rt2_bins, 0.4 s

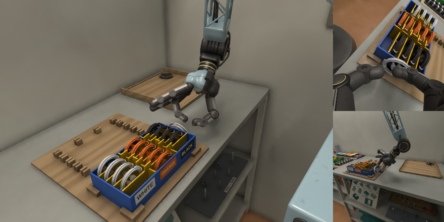R 534 -22 939, -17 72 -67, 80 50 33, 13, tips 0 -19 158, 30 124 157, 0 17 160, -30 125 157. Base. Camera 136 476 1339, 62 -62 -49, -73 -68 -5

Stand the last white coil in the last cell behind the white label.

0 134 134 139 104 96 175 234 128 128 128 128 128 128 128 128 128 128 128 128 128 128 128
